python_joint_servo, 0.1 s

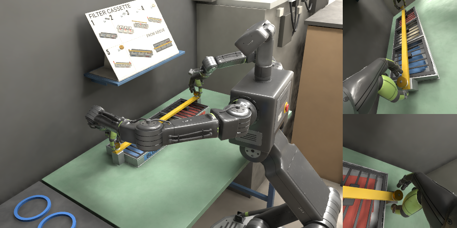R joints 89 67 -91 120 52 -85 86, 476 -316 97, 1 0 -100, 87 -49 1, 48, tips 15 15 124, 24 78 125, 6 79 125, -10 40 66, -22 39 59. L joints 96 53 -101 69 129 -68 -67, 547 302 98, -1 1 -100, -27 96 1, 48, tips 15 -15 125, 24 -78 125, 6 -78 125, -10 -40 66, -21 -39 60. Torso joints 363. Base. Camera -327 1231 915, 47 -74 -48, -86 -51 -5
right.servo_j([1.560, 1.161, -1.592, 2.098, 0.901, -1.477, 1.497])
right.gripper.move(0.048)
right.move_thumb(0.015, 0.015, 0.124)
right.move_index(0.024, 0.078, 0.125)
right.move_middle(0.006, 0.079, 0.125)
right.move_ring(-0.010, 0.040, 0.066)
right.move_little(-0.022, 0.039, 0.059)
left.servo_j([1.673, 0.927, -1.768, 1.199, 2.253, -1.193, -1.169])
left.gripper.move(0.048)
left.move_thumb(0.015, -0.015, 0.125)
left.move_index(0.024, -0.078, 0.125)
left.move_middle(0.006, -0.078, 0.125)
left.move_ring(-0.010, -0.040, 0.066)
left.move_little(-0.021, -0.039, 0.060)
torso.move(0.363)
base.move(0.000, 0.000, 0.000)

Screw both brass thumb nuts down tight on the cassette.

right.servo_j([1.556, 1.208, -1.587, 2.101, 0.919, -1.362, 1.340])
right.move_thumb(0.016, 0.014, 0.124)
right.move_middle(0.006, 0.078, 0.125)
right.move_ring(-0.010, 0.040, 0.065)
right.move_little(-0.021, 0.039, 0.059)
left.servo_j([1.709, 0.976, -1.817, 1.302, 2.205, -1.067, -0.999])
left.move_index(0.024, -0.079, 0.126)
left.move_middle(0.006, -0.079, 0.126)
left.move_little(-0.022, -0.039, 0.060)
